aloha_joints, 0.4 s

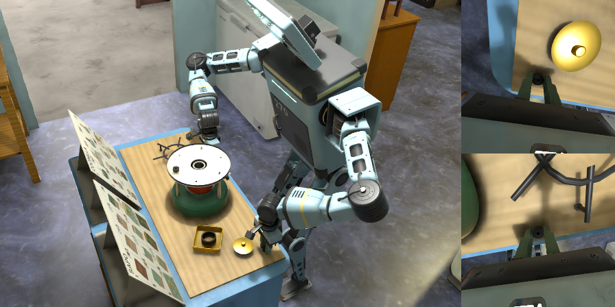R joints 88 46 -100 121 66 -77 79, 357 -183 29, 0 0 -100, 0 -100 0, 23. L joints 101 66 -114 116 -106 65 -126, 380 341 29, 0 0 -100, 0 -100 0, 23. Torso joints 474. Base. Camera 937 1118 1247, -36 -68 -64, -89 45 2
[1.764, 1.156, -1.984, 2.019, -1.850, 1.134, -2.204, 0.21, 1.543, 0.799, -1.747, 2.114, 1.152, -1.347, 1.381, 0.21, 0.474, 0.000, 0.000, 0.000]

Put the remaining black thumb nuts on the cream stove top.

[1.772, 1.162, -1.979, 2.027, -1.843, 1.146, -2.206, 0.00, 1.550, 0.803, -1.741, 2.123, 1.161, -1.356, 1.382, 0.00, 0.474, 0.000, 0.000, 0.000]
